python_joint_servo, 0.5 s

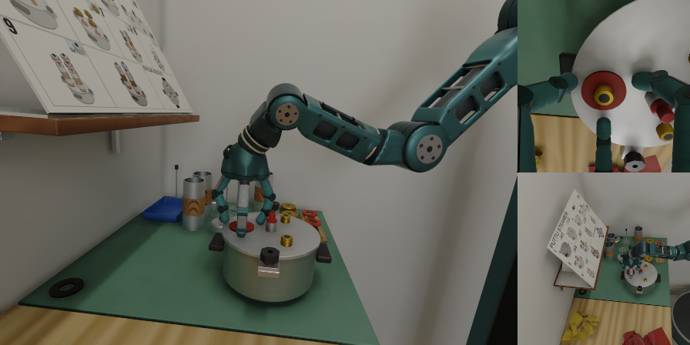R joints -12 34 75 -24 -77 -144, 613 67 121, 0 0 -100, -90 44 0, 65, tips 0 -40 153, 37 21 152, -34 20 152. Torso joints 726. Base. Camera 576 568 341, 2 -97 -22, -100 -4 7
arm.servo_j([-0.205, 0.597, 1.313, -0.413, -1.341, -2.506])
arm.gripper.move(0.065)
arm.move_thumb(0.000, -0.040, 0.153)
arm.move_index(0.037, 0.021, 0.152)
arm.move_middle(-0.034, 0.020, 0.152)
torso.move(0.726)
base.move(0.000, 0.000, 0.000)

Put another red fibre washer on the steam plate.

arm.servo_j([-0.205, 0.618, 1.384, -0.406, -1.425, -2.543])
arm.gripper.move(0.064)
arm.move_index(0.035, 0.020, 0.152)
arm.move_middle(-0.035, 0.020, 0.152)
